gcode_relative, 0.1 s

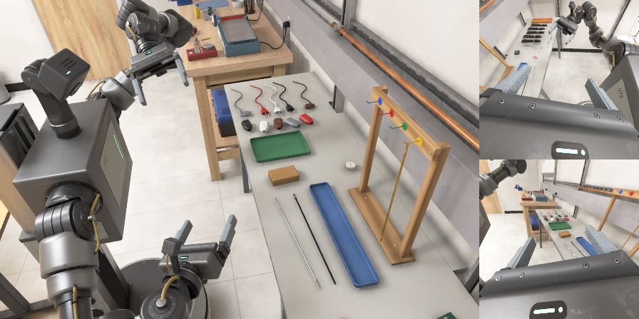R 391 -353 1110, 40 91 -7, 87 -36 33, 98. L 325 -14 1256, 17 -85 -50, -96 -3 -28, 110. Camera 426 -821 1656, 7 77 -64, 98 -16 -8

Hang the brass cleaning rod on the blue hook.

T1 G91 G1 X20.7 Y3.9 Z1.9 A0.6 B1.2 C-4.1 S90.0
